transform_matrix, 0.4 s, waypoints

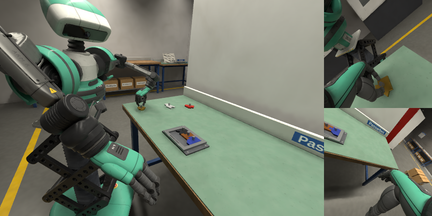R 369 -412 111, 0 0 -100, 100 0 0, 96, tips 15 -12 123, 21 106 124, 4 106 125, -13 107 122, -28 104 102. L 261 339 37, 0 1 -100, 86 51 1, 11, tips 15 -28 124, 15 -64 126, 6 -43 74, -10 -40 66, -22 -39 59. Base. Camera 448 -663 424, -3 93 -38, 100 4 3
right matrix: 0.000 1.000 -0.004 0.369 1.000 0.000 -0.001 -0.412 -0.001 -0.004 -1.000 0.111; gripper: 0.096; thumb: 0.015 -0.012 0.123; index: 0.021 0.106 0.124; middle: 0.004 0.106 0.125; ring: -0.013 0.107 0.122; little: -0.028 0.104 0.102
left matrix: -0.505 0.863 -0.001 0.261 0.863 0.505 0.014 0.339 0.012 0.006 -1.000 0.037; gripper: 0.011; thumb: 0.015 -0.028 0.124; index: 0.015 -0.064 0.126; middle: 0.006 -0.043 0.074; ring: -0.010 -0.040 0.066; little: -0.022 -0.039 0.059
base: 0.000 0.000 0.000

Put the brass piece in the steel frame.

right matrix: 0.001 1.000 -0.001 0.369 1.000 -0.001 0.000 -0.412 0.000 -0.001 -1.000 0.111
left matrix: -0.506 0.863 0.002 0.261 0.863 0.506 0.014 0.339 0.011 0.008 -1.000 0.028; gripper: 0.001; thumb: 0.015 -0.035 0.124; index: 0.016 -0.055 0.126; middle: 0.006 -0.044 0.073; ring: -0.010 -0.040 0.065
